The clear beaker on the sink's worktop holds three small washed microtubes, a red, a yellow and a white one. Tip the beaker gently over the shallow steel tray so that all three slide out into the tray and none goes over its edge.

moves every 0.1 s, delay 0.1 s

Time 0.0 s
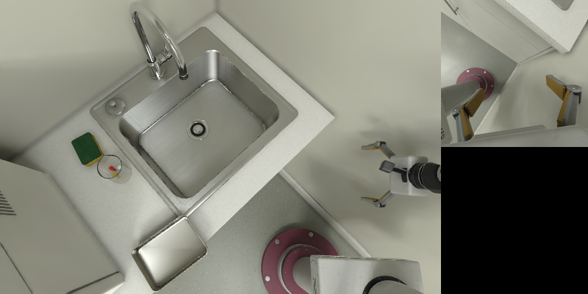C573 R613701292478595523505478597144

hold
R495495500502500501500
R488487499505501502500
R475476499509502504500
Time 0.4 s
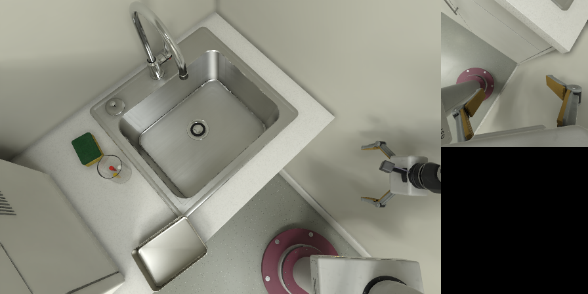C573 R613701292477595523505478597144

R461467498513503506500
R449462497515502508500
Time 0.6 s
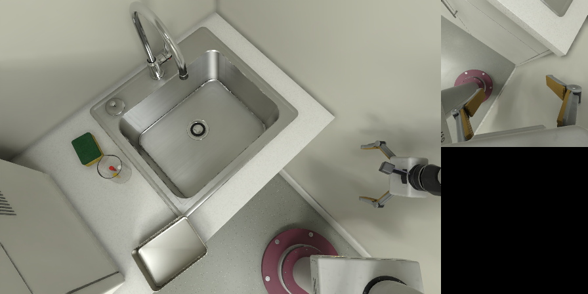C573 R610698291476593527506474596144

R440461495515501510500
R435463494513499511500
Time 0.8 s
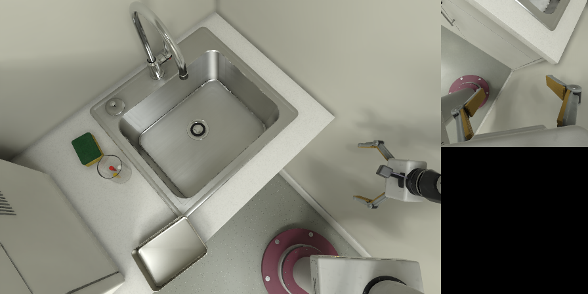C573 R603692291474590534508467594144

R432465492511498512500
R429469492509498513500
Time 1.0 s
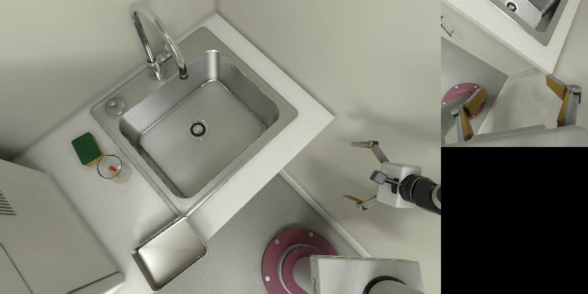C573 R593686290469586541511460591144

R428472491507497513500
R426476491505497513500
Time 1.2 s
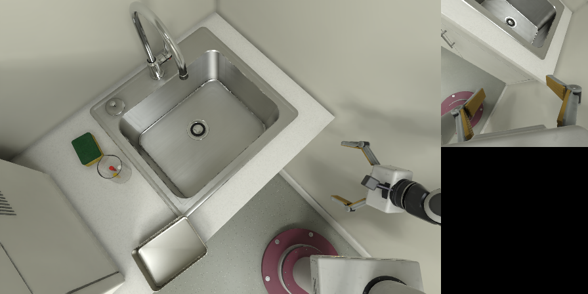C573 R582681289464581546512455589144

R425478491504497513500
R425480490502498512500
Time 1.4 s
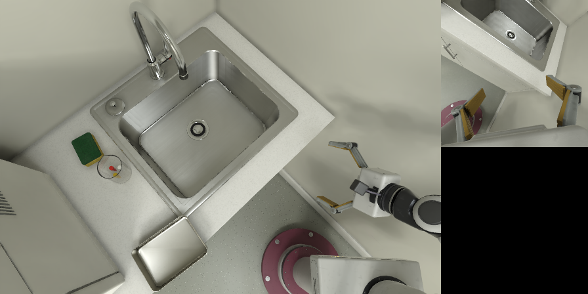C573 R571677288458577548514453587144

R424482490501499512500
R424484490500499511500
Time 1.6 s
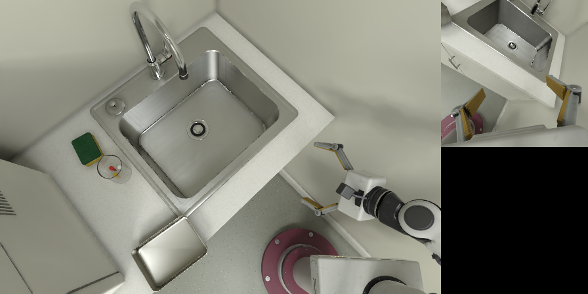C573 R559674286453573549516453587144

R424486490499500511500
R423488491498501510500
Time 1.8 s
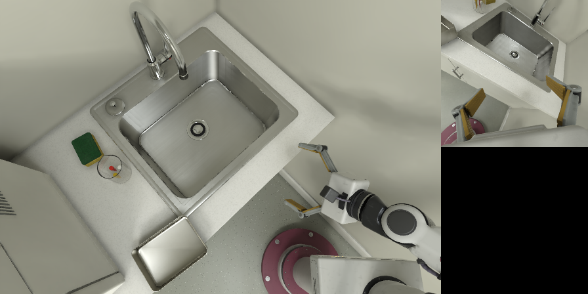C573 R548672285448570549519453586144

R423489491497502510500
R423490491496503509500
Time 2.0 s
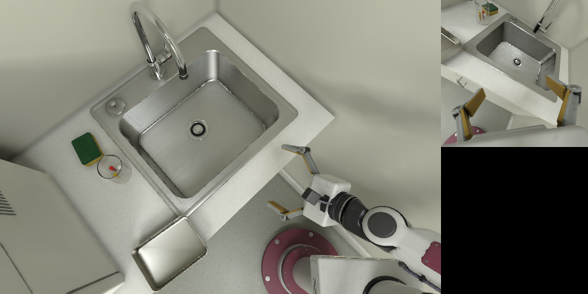C573 R533670283444567549523456587144

R423492491496504509500
R423493492495505509500
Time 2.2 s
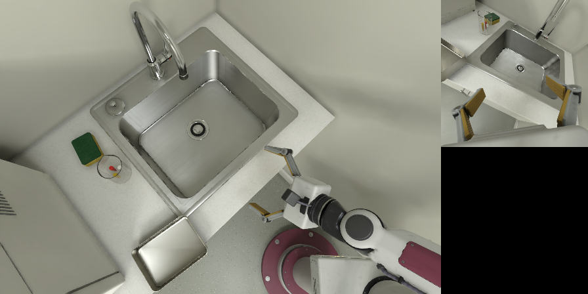C573 R524669282443566549525458587144

R422495493495506509500
R422497493494507509500
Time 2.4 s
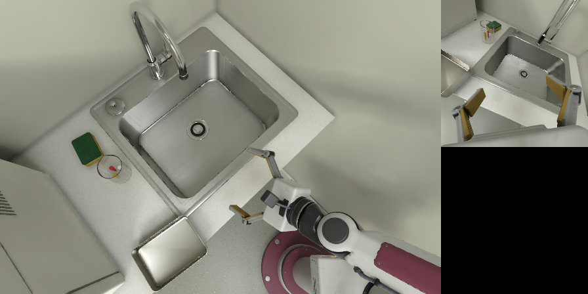C573 R512669281441565549529461587144

R422499494494508508500
R423501494494509508500
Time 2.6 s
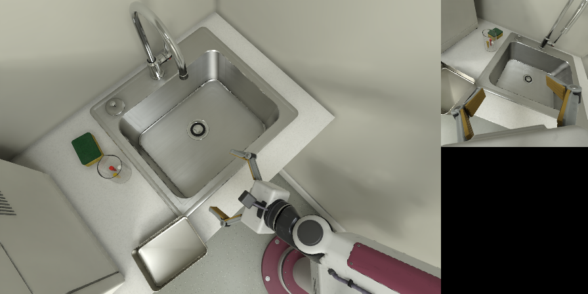C573 R500668279440563549535465587144

R423503495493509508500
R424505496493510509500
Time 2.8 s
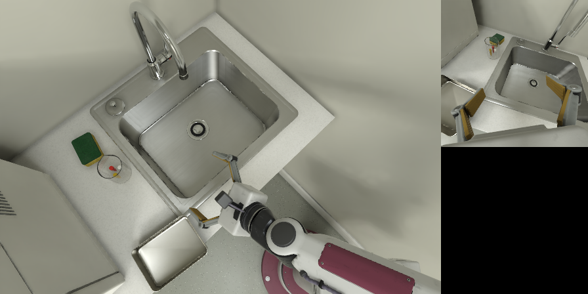C573 R485668278440563550542471586144

R423508498492511509500
R424511500492512510500
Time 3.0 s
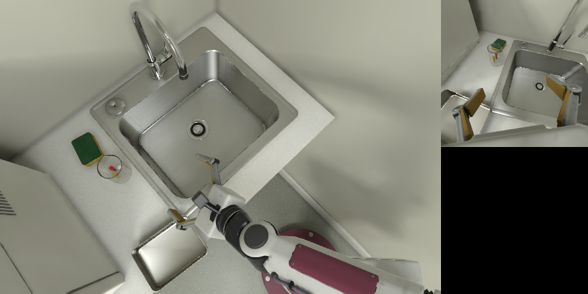C573 R476669278440562550546475585144

R424514502491513510500
R429518505491513510500
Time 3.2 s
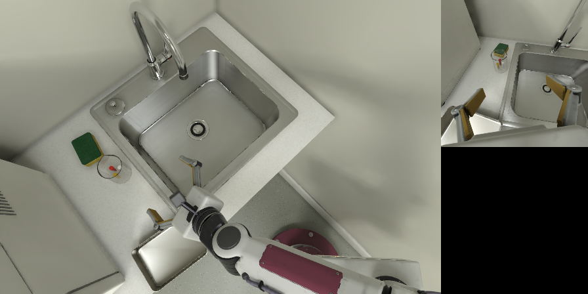C573 R464671277441562552552481583144

R434522507491513509500
R446523510492511508500
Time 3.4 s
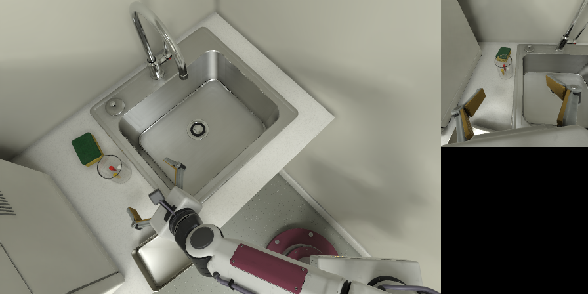C573 R453673277441561553559488580144

R460522511494509506500
R475516510496506504500
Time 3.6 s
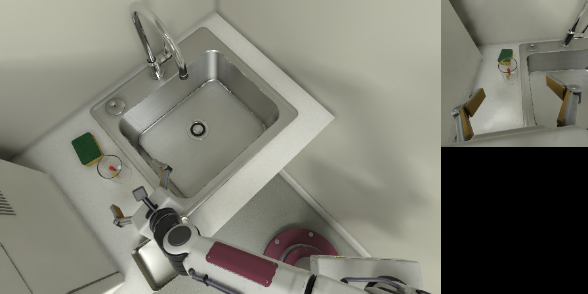C573 R443677278443562554565495576144

R487510507
hold
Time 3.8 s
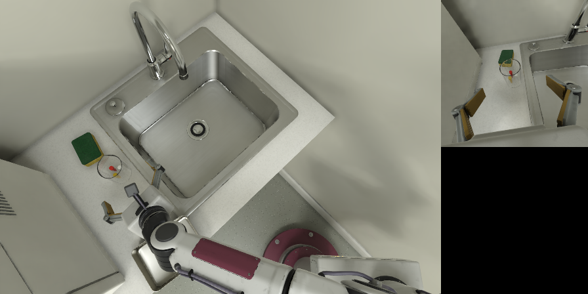C573 R438680280443562554568499573144

hold
hold
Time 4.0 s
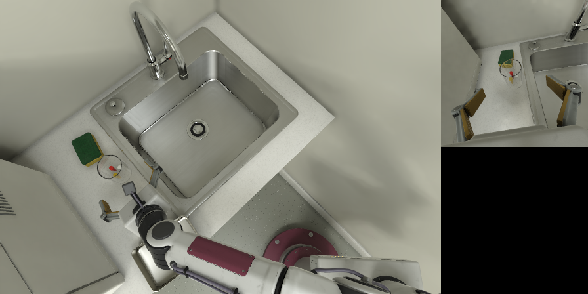C573 R437681281443562554569500572144

hold
R494506504
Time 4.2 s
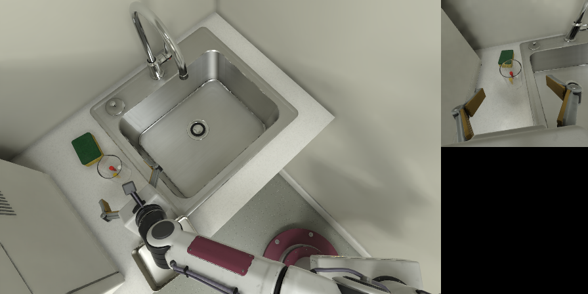C573 R437681281443562554569500572144

R487512507
R477522514
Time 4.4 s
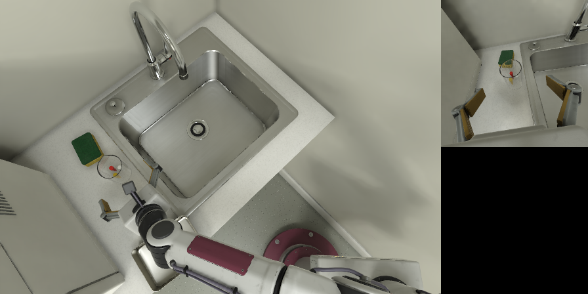C573 R436681281443562554569500572144

R472528520
R470531523
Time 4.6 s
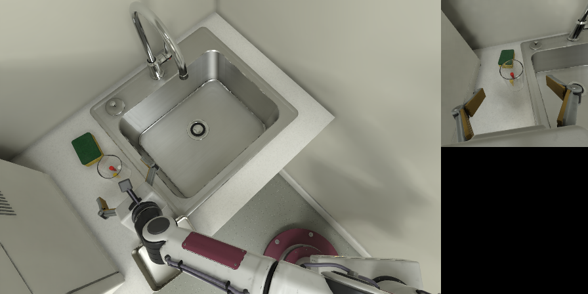C573 R433685283443562554569500572144

R472530524500500501460
R476526521500500501460
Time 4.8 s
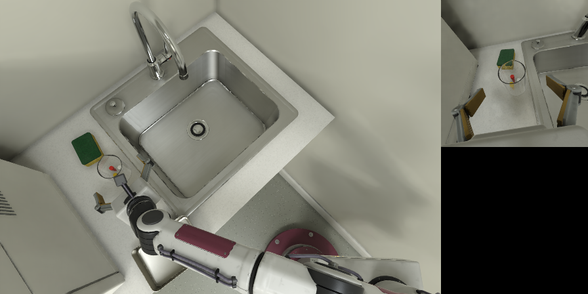C573 R428690287444562554569500572144

R480522518500500501460
R484517515500500501460
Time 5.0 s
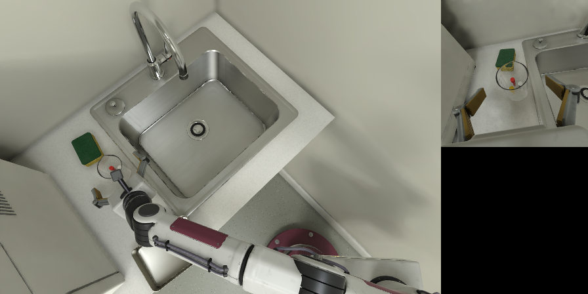C573 R423695291443562554569500572122

R487513512501500501478
R492508508
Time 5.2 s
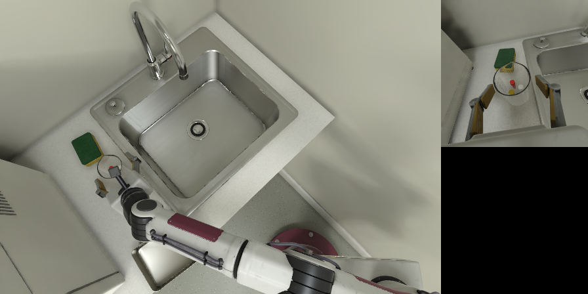C573 R422697293443562554569500572104

R496505504501500500500
hold
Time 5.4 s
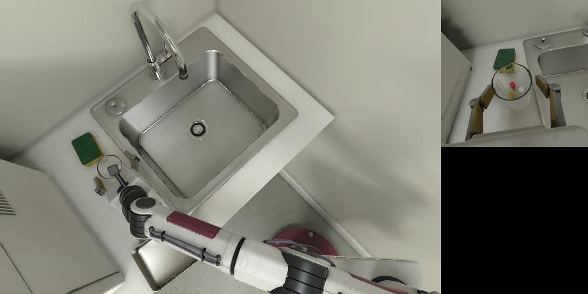C573 R420698294443561555569500572100

R499501501500500500462
R500500500
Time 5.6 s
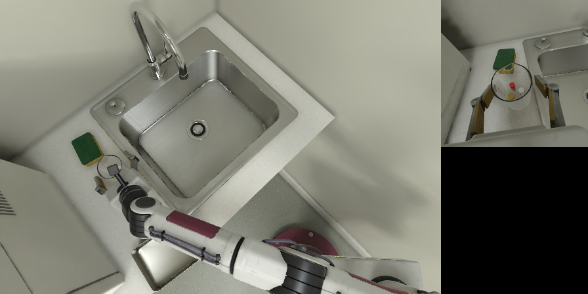C573 R420698294443561555569500572096

hold
hold
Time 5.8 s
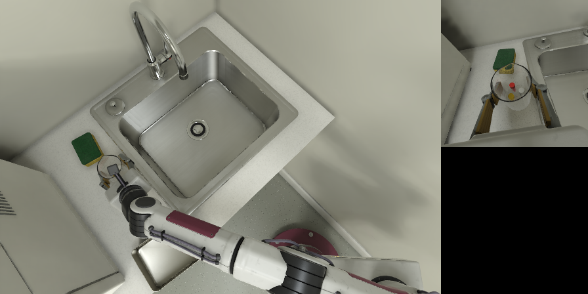C573 R420699294443561555569500572066

R500498500
R500493500500500500493
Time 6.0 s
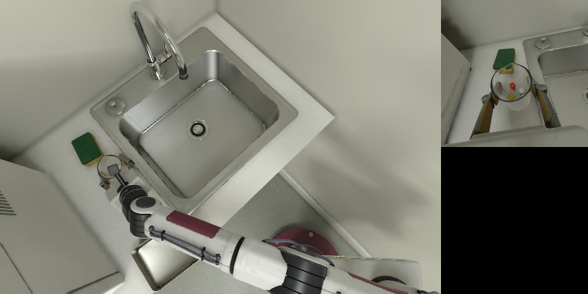C573 R420698294443561555569500572066

R500485500500500500504
R500477500
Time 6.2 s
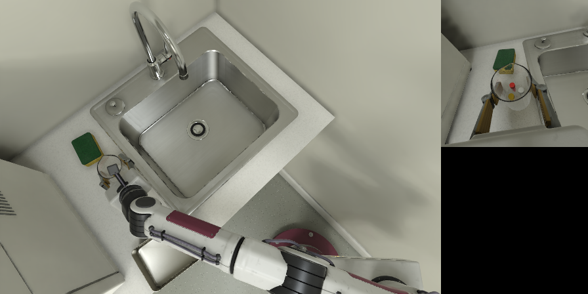C573 R420698294443561555569500572066

R500473500
R500473500
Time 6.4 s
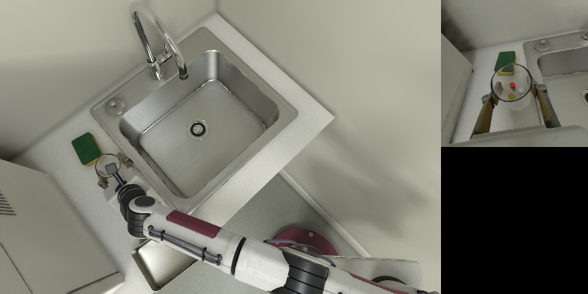C573 R420694294443561555569500572066

R500478500
R499485500
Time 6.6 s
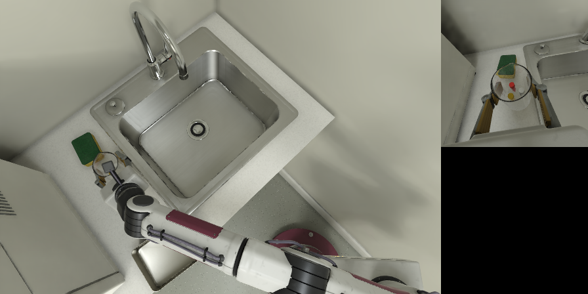C573 R420690294443561555569500572066

hold
hold
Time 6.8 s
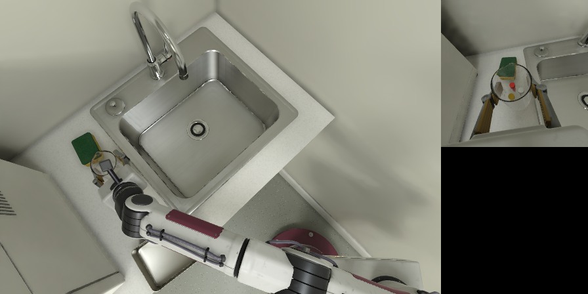C573 R420687294443562555569500572066

hold
hold
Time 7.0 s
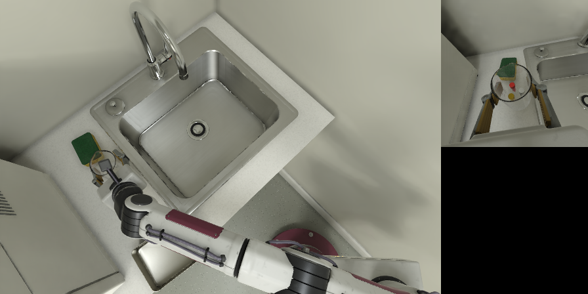C573 R420687294443561555569500572066

hold
hold
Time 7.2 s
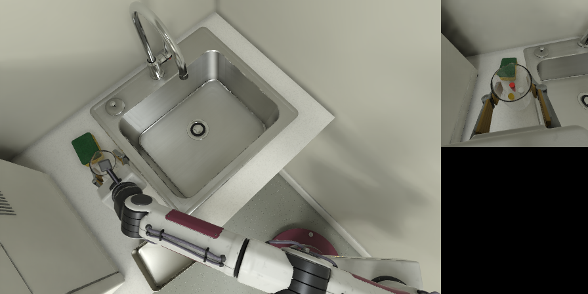C573 R420687294443561555569500572066

R501499499502498498500
R502498498505495496500
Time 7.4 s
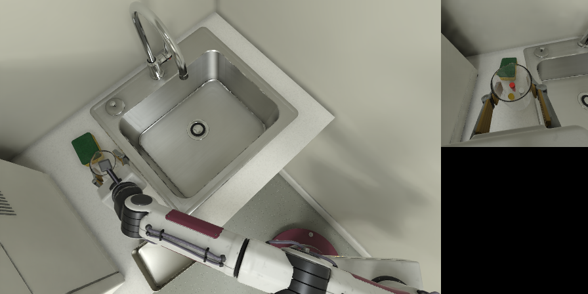C573 R420687294443561555569500572066

R503497496509491493500
R506496493512488491500
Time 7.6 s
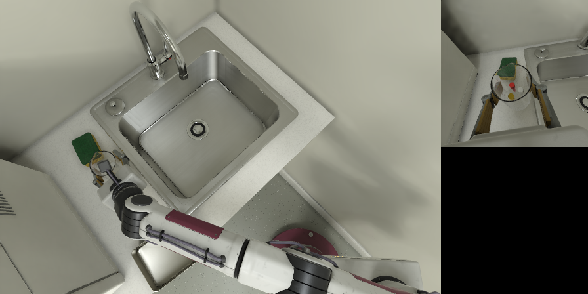C573 R420687294443561555567496574066

R510496489514486489500
R514496485515485488500
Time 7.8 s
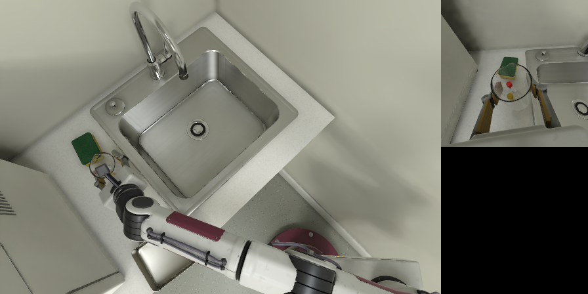C573 R421686293442560555562488578066

R518496481516485488500
R521496477517485488500
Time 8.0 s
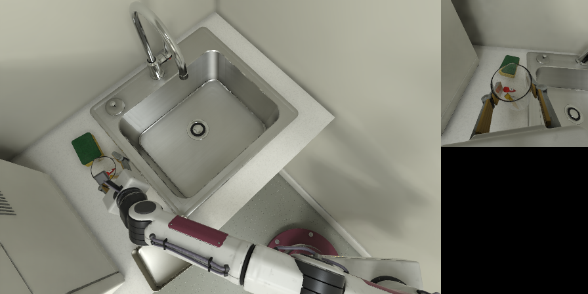C573 R423686291442559556554477581066

R525495474517485489500
R527495472517484489500
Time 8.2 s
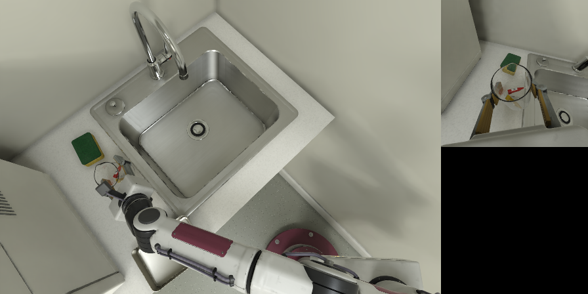C573 R426685287441557556546466582066

R530496471517485489500
R531497471517485489500
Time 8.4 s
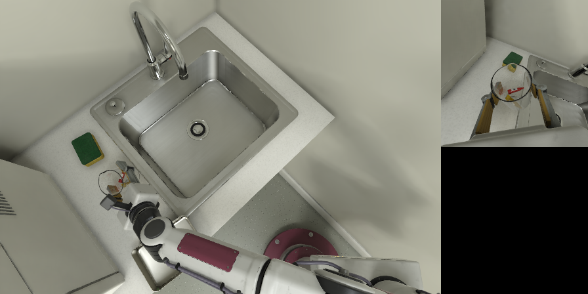C573 R431684283439555556536456582066

R532497470518486490500
R533496471518486491500
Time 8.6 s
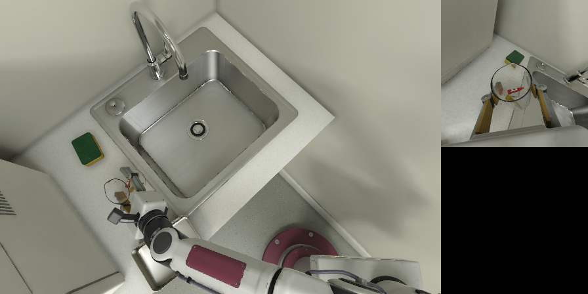C573 R436684278438554557527447580066

R534496472519486491500
R534496473519486491500
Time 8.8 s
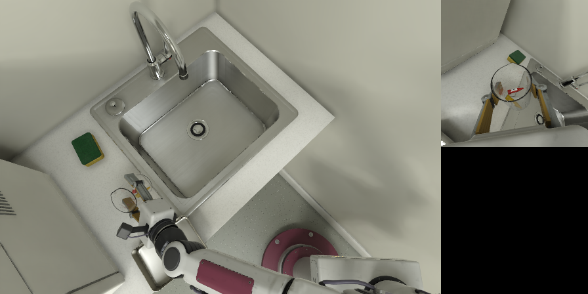C573 R441683274436551557518438576066

R533497473520486490500
R533497474520486491500
